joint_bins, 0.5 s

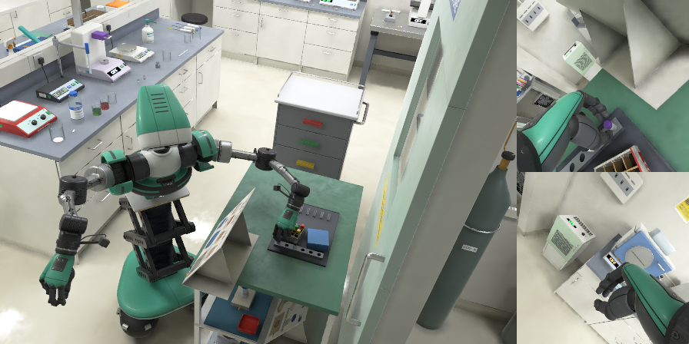R joints 136 46 -113 42 77 -73 31, 665 -553 281, 4 -14 -99, 77 -63 12, 10, tips 15 33 124, 21 57 126, 4 59 126, -10 43 56, -22 41 51. L joints 85 63 -63 78 108 -77 -51, 580 323 66, -1 -1 -100, -45 89 0, 24, tips 15 -28 125, 24 -66 126, 7 -66 126, -10 -40 66, -21 -39 60. Torso joints 176. Base. Camera 1619 -601 1386, -65 48 -58, 54 84 9

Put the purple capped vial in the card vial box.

128 128 128 128 128 128 128 25 128 128 128 128 128 128 128 128 128 128 128 128 128 128 128 125 128 128 128 128 131 127 43 128 123 128 128 133 128 128 133 128 128 128 128 128 128 128 128 128 128 128
